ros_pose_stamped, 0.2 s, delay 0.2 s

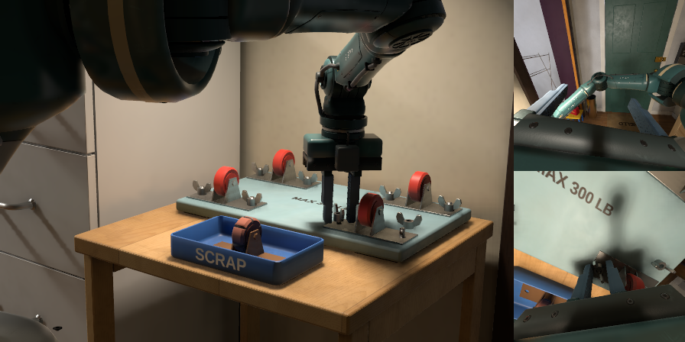R 578 -293 42, 0 1 -100, 35 -93 -1, 25. L 401 -86 470, -26 -96 -7, -93 27 -26, 110. Base. Camera -588 -463 398, 94 24 -24, 25 -97 1
right_pose: {position: {x: 0.5780, y: -0.2931, z: 0.0423}, orientation: {x: -0.984, y: -0.180, z: 0.000, w: 0.004}}
right_gripper: {position: 0.0248}
left_pose: {position: {x: 0.4008, y: -0.0855, z: 0.4697}, orientation: {x: 0.363, y: -0.635, z: 0.482, w: 0.483}}
left_gripper: {position: 0.1100}
base: {forward: 0.0000, left: 0.0000, turn_left: 0.000}

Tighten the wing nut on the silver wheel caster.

right_pose: {position: {x: 0.5780, y: -0.2918, z: 0.0692}, orientation: {x: -0.940, y: -0.342, z: -0.003, w: 0.005}}
right_gripper: {position: 0.0000}
left_pose: {position: {x: 0.4003, y: -0.0854, z: 0.4704}, orientation: {x: 0.363, y: -0.635, z: 0.482, w: 0.483}}
